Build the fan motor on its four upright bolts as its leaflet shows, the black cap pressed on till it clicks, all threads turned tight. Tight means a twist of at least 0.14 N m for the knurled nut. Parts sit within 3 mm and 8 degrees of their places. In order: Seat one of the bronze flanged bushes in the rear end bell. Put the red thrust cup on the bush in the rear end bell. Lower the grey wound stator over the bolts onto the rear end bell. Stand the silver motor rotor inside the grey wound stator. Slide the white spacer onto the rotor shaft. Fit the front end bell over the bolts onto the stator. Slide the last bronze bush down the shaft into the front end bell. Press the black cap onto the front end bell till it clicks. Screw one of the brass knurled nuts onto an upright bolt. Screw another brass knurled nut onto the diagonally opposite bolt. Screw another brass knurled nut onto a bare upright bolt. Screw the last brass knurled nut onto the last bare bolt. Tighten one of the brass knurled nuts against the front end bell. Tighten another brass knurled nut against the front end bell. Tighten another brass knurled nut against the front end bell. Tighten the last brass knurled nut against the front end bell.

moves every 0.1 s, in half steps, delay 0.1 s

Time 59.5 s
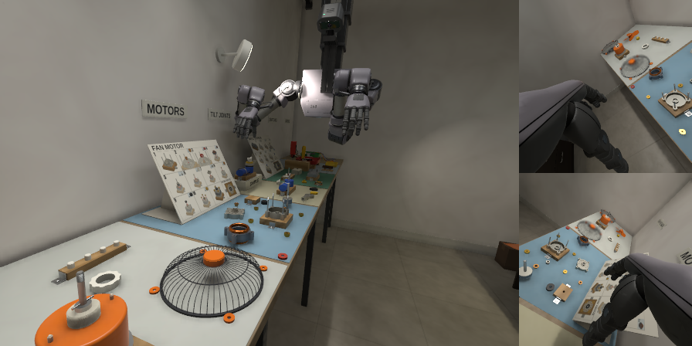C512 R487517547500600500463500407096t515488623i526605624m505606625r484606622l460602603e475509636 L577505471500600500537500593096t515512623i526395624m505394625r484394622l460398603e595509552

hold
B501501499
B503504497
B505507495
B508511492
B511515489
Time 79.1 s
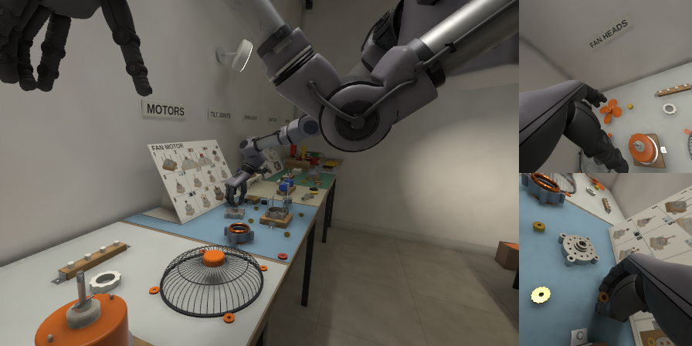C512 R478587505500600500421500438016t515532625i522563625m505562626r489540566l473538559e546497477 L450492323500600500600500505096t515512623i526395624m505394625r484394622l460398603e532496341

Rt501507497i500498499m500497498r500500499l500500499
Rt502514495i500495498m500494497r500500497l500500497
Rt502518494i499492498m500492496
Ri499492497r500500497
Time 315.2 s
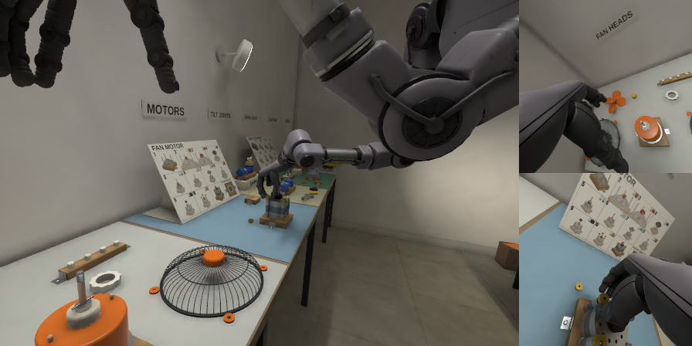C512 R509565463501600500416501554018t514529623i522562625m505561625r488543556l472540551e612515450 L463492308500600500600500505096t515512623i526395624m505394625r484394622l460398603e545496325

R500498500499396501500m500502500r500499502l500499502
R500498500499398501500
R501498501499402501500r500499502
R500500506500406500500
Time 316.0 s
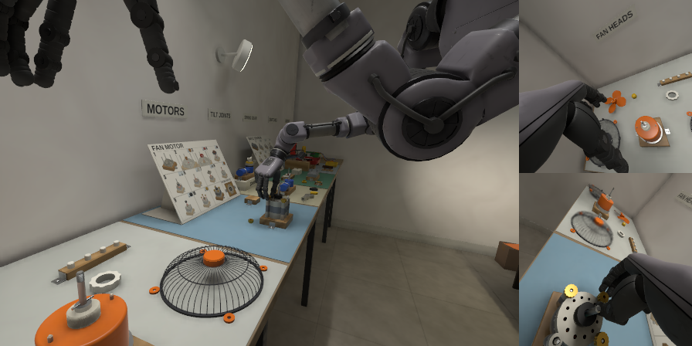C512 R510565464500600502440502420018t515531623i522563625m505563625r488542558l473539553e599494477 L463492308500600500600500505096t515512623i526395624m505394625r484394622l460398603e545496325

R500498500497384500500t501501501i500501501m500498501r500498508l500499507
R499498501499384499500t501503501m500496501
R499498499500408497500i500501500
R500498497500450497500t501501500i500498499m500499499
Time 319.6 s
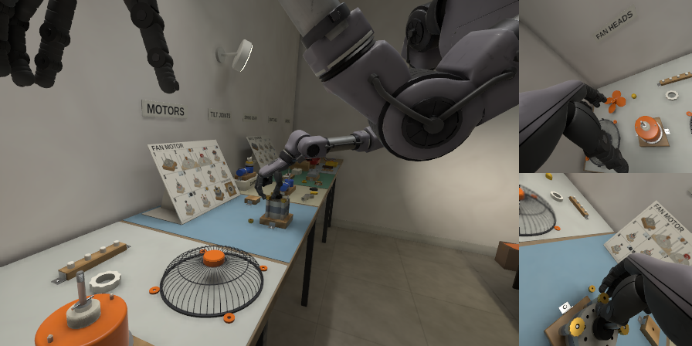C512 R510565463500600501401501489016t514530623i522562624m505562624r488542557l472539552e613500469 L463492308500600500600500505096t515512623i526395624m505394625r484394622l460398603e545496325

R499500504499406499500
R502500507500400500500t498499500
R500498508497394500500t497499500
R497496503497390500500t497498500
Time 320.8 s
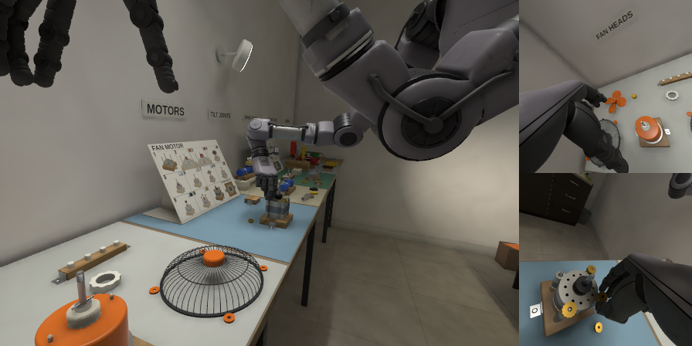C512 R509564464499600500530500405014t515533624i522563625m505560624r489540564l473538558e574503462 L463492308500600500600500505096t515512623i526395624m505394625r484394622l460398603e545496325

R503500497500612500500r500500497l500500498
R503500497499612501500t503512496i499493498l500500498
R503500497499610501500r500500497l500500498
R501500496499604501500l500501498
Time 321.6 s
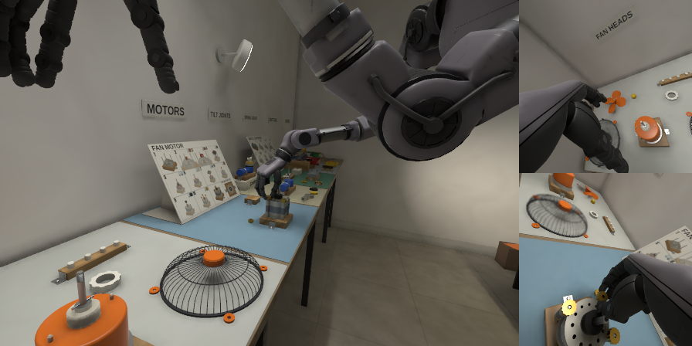C512 R510565464502600500405501468012t514534624i522562625m505559624r488540558l473539553e610495475 L463492308500600500600500505096t515512623i526395624m505394625r484394622l460398603e545496325

R496500496501606501500t504514496r500501499l500501499
R494498497501610501500
R494498497501610501500
R494498497501612501500t503511497i500496499m500497499r500501499
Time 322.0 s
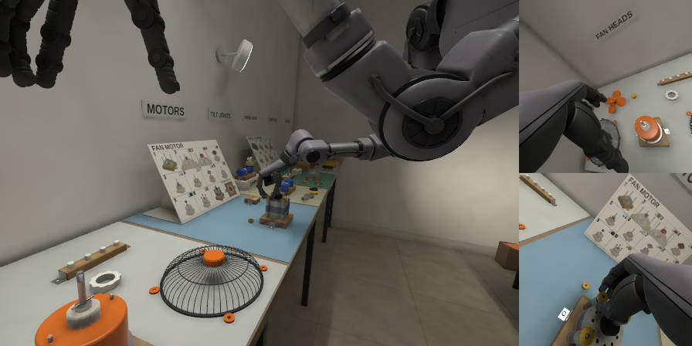C512 R510565463501600499409501542012t514533624i522561625m505559624r488542556l472539552e614511455 L463492308500600500600500505096t515512623i526395624m505394625r484394622l460398603e545496325

R493498499501616501500t501504499i500499500m500499500r500501500
R493498499503604500500t499500500i500501500m500501500r500499500
R493498499503566500500t500500499r500499501
R496498499501520499500t501500500i500502500m500501500
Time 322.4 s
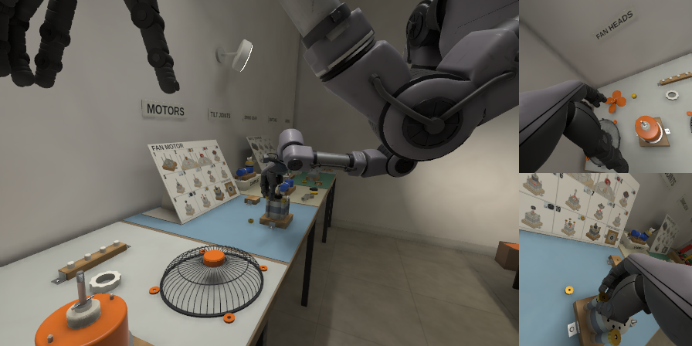C512 R509565463500600499467501594014t513532624i522562625m505560624r488542556l472540552e600522433 L463492308500600500600500505096t515512623i526395624m505394625r484394622l460398603e545496325

R500500500501460499500t501500499m500500499
R500500500500414500500t501500500
R501500501500392500500i500499500
R501500501499386501500
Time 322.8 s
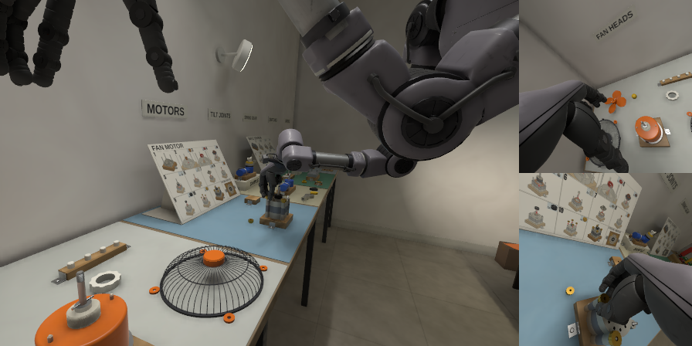C512 R509564463500600500457500590017t514531624i522563625m505562624r488542557l472540552e604521436 L463492308500600500600500505096t515512623i526395624m505394625r484394622l460398603e545496325

R501498499499386501500
R503498500499390501500
R501498501499394501500t500502499
R500498503497398500500t500501500
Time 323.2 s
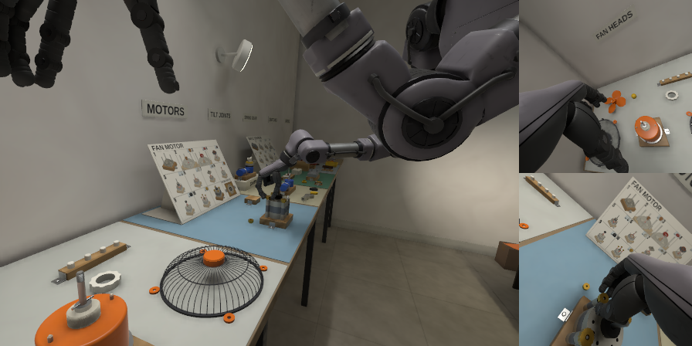C512 R509565463501600501402501520017t514530624i522562625m505561624r488542557l472540552e614507460 L463492308500600500600500505096t515512623i526395624m505394625r484394622l460398603e545496325

R501498501497402500500
R500498503497404500500t499500500
R499500504499406499500
R500500506499400499500
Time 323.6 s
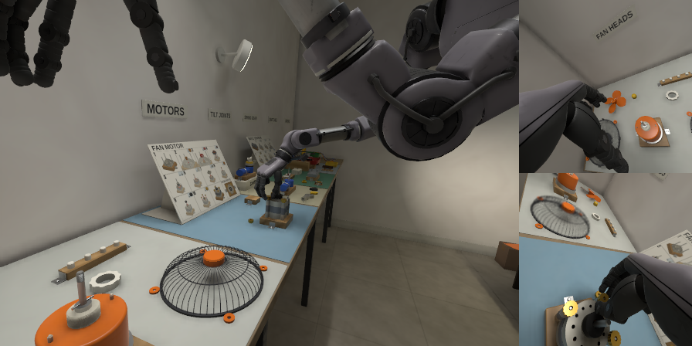C512 R510565463500600501410501457015t516532624i522562625m505561624r488542557l472540552e607493477 L463492308500600500600500505096t515512623i526395624m505394625r484394622l460398603e545496325

R500496503497396500500t497499500
R499496499497388500500t499500500
R500498500497388500500t501500500i500501500m500503501r500498509l501498508
R500500500499388499500t501499500i500501500m500502501
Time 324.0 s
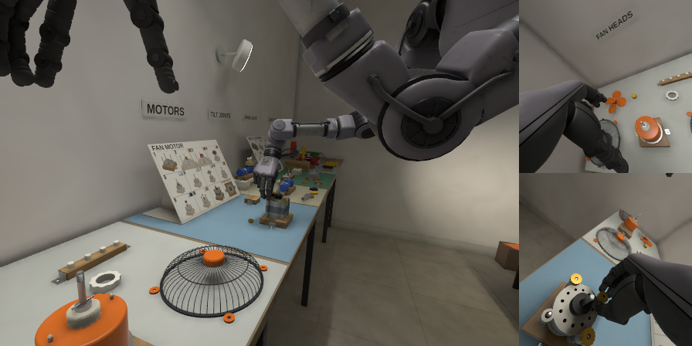C512 R510565464500600501464501407016t514531624i522563625m505561624r488542557l472540552e590498473 L463492308500600500600500505096t515512623i526395624m505394625r484394622l460398603e545496325

R499498499500404497500t502504499i500498499m500500501l500499506
R498496496500442497500t501509498i500495499m500496499r500501499l500501499
R500498500501494496500t502514496i499493498m500494497r500500497l500500497
R503502503501552496500m500495498r500500497
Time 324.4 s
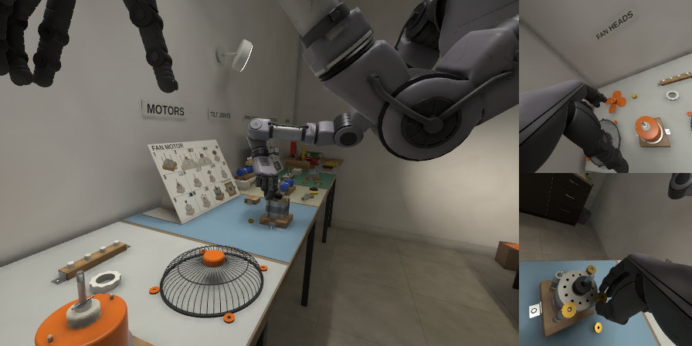C512 R509564464499600499538500408015t515532623i522563625m505562625r489540565l473538558e572504460 L463492308500600500600500505096t515512623i526395624m505394625r484394622l460398603e545496325

R503500500501594499500r500500497l500500498
R504500498500610500500i499493498r500500497l500500498
R503500497499612501500l500500498
R503500497499610501500m500496499r500501497l500501498
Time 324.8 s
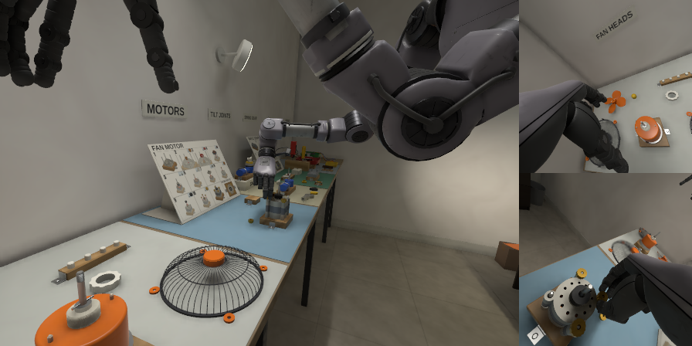C512 R509565464500600501483501402012t514534623i522562625m505560624r489540561l473538555e587499471 L463492308500600500600500505096t515512623i526395624m505394625r484394622l460398603e545496325

R503502497499608501500
R501502496499602501500r500501498l500501498
R500500494499596501500
R500500494497596503500m500497499r500501498l500501498
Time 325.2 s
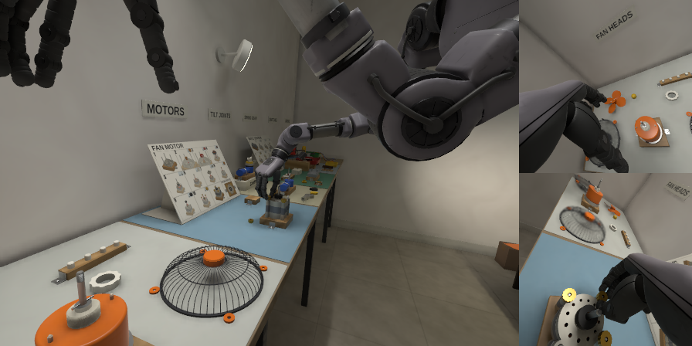C512 R510565464501600501418502442012t515534623i522562625m505559624r488541558l473539553e605492478 L463492308500600500600500505096t515512623i526395624m505394625r484394622l460398603e545496325

R497500495500598503500
R497500495500602503500
R496500496501606501500
R494500497501610501500
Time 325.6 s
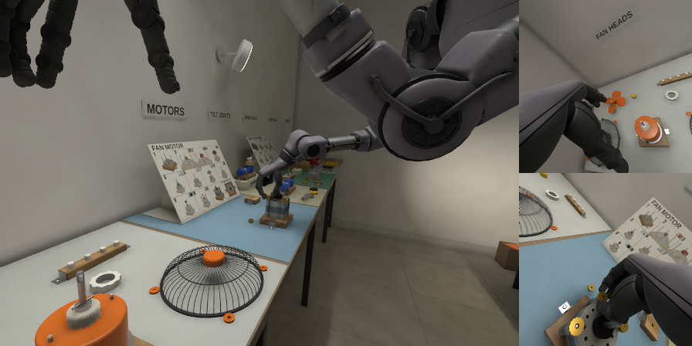C512 R510565464501600499401501511012t514534623i522562625m505559624r488542556l472540551e614504464 L463492308500600500600500505096t515512623i526395624m505394625r484394622l460398603e545496325

R494500497501614501500
R496498499501614501500t502507498i500497499m500499499
R494500500501614499500t500501500i500501500m500499500
R493498499501594499500t501500500m500501500
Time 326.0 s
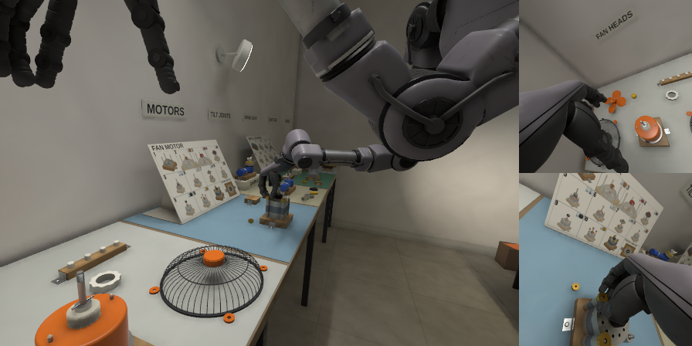C512 R510565463500600499440501580012t514533623i522561624m505559624r488542556l472540551e607520440 L463492308500600500600500505096t515512623i526395624m505394625r484394622l460398603e545496325

R494498497503548500500t501500500i500501500
R499500499503514500500i500501500m500501500
R500500500
Ri500499500
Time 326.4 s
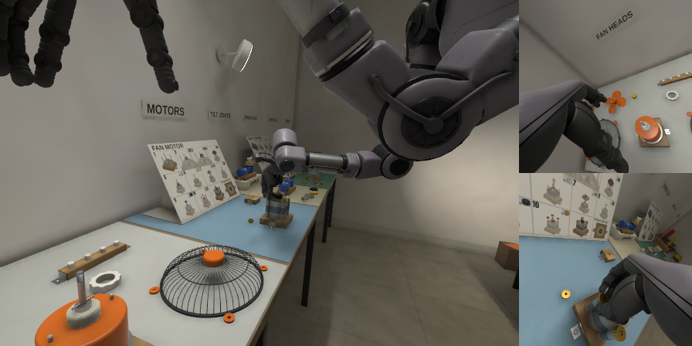C512 R509564463500600500478500598016t514531624i522562624m505561624r488542556l472540551e596523430 L463492308500600500600500505096t515512623i526395624m505394625r484394622l460398603e545496325

R500500500500480500500i500499500m500499499
R500500500500436500500t500501499
R501500501500402500500
R503500500500390500500
